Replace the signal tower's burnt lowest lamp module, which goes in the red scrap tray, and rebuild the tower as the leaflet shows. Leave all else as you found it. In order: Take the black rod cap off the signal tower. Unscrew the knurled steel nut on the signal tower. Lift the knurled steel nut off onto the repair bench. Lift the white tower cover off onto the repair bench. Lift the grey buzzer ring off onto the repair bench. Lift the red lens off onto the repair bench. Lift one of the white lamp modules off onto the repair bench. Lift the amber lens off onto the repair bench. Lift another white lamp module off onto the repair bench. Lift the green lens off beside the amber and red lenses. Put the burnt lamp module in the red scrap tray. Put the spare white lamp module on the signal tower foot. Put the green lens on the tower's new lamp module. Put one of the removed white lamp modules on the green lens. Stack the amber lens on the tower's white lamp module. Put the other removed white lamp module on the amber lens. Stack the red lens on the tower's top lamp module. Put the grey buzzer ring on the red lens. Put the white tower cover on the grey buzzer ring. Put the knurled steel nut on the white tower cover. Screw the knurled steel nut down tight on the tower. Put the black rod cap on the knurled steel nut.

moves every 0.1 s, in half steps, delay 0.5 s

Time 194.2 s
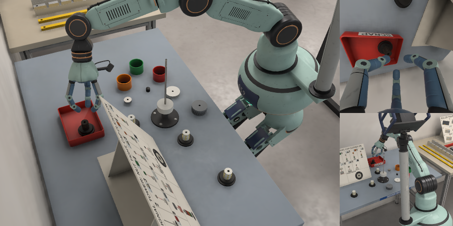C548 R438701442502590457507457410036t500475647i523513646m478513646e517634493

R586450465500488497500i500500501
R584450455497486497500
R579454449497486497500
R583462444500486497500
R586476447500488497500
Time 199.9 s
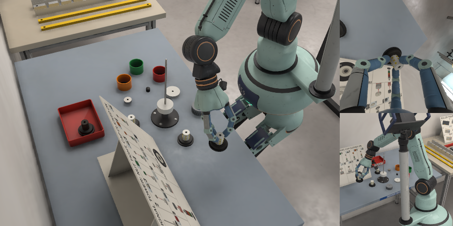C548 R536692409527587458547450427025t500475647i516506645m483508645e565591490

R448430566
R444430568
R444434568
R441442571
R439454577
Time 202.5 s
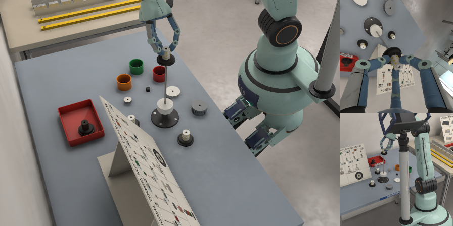C548 R498658458528586458547449428025t500475647i516506645m483508645e562589505

R500512500
R500512500
R500510500
R500510500
R500512500
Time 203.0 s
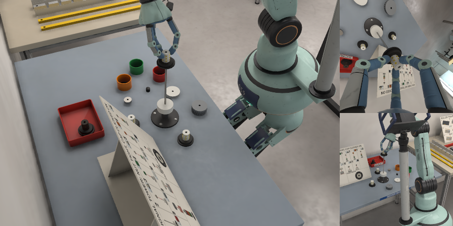C548 R498661458528586458547449428025t500475647i516506645m483508645e562589505

R500512500
R500510500
R500500500
hold
hold
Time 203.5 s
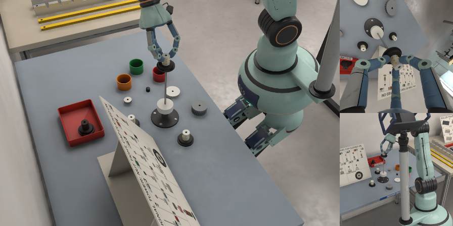C548 R498664458528586458547449428025t500475647i516506645m483508645e561589505

hold
hold
hold
hold
R499498502
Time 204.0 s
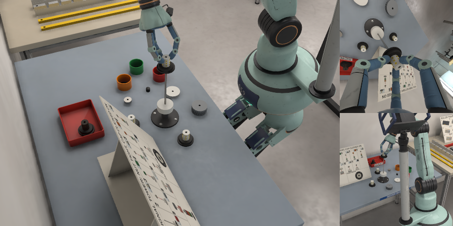C548 R498665458528586458547449428025t500475647i516506645m483508645e561590505

hold
R499502502
R500506500
R500508500
R500508500
R500508500
R500508500
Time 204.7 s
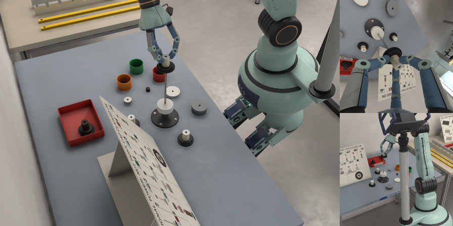C548 R498665458528586458547449428025t500475647i516506645m483508645e561590505

hold
hold
hold
R500522500
R499548502
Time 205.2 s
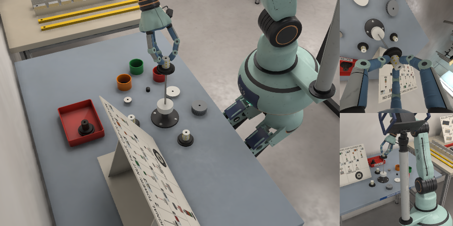C548 R498667458528586458547449428025t500475647i516506645m483508645e561590505

R499572502
R499592502
R500602500
R500600500
R500582500
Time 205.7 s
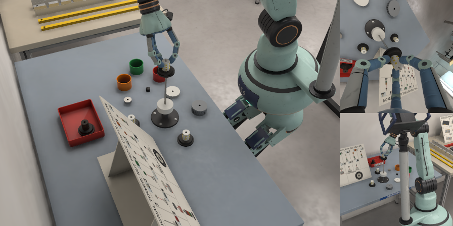C548 R498671458528586458547449428025t500475647i516506645m483508645e560590504

R502562501
R502542501
R500528500
R500518500
R502510501
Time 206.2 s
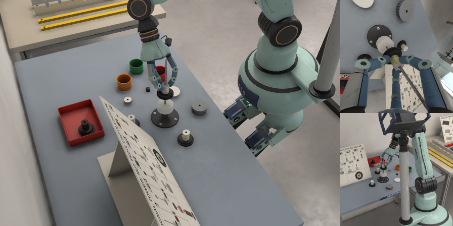C548 R498696458529586458547449428025t500475647i517507645m483509645e551595502

R500504500
R500502500
hold
hold
Ri492499497m509498496
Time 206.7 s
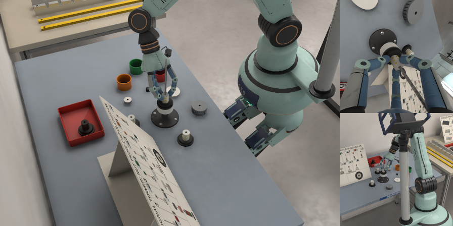C548 R498705458529586458547449428025t500475647i517506645m483509645e546598501

Ri497500499m503499499
Rt500499500i501501500m499501500
R499496502t500496500i503502500m497502500
R499482502t500494500i504503500m496503500
R496470507t500484500i517512500m483511500
R484470531t500482500i521514501m480513501
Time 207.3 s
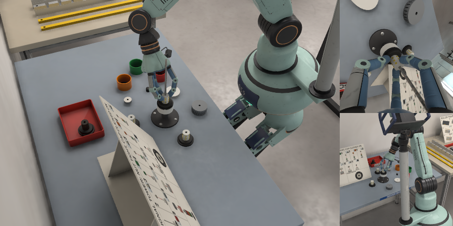C548 R498705458528586458547449428025t500475647i517506645m483509645e546599501

R471478559i517512501
R460490579500500500500i509507501
R457502589502500501500
R455510595506500505500
R455512595509500508500
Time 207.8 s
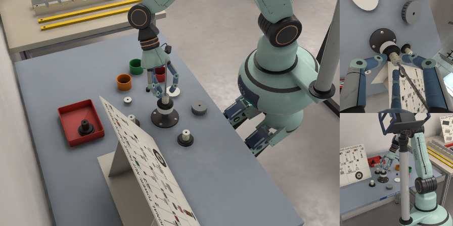C548 R497701460528586458547449428048t500464647i527513646m473515646e548597501

R456510591511500506500
R456512591511500506500
R455512595511500509500
R455514595511500509500
R455516595512500507500
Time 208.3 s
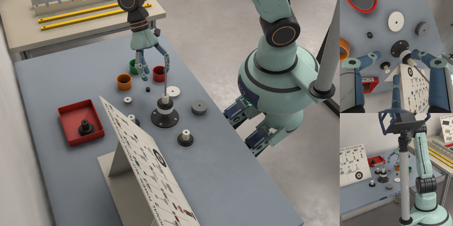C548 R486700483526588460548452426075t500454647i539522647m461523646e543599508

R456520591511500506500
R464526574506500505500
R473532558505500504500
R483530533
R493524512
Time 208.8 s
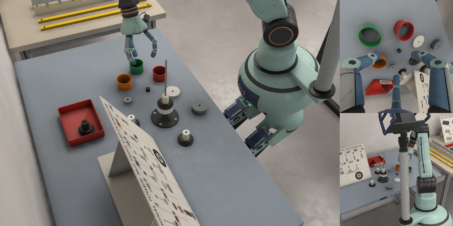C548 R474704508520593468551462423076t500454647i539523647m460523646e537604516

R499514502
hold
hold
R500518500
R500538503
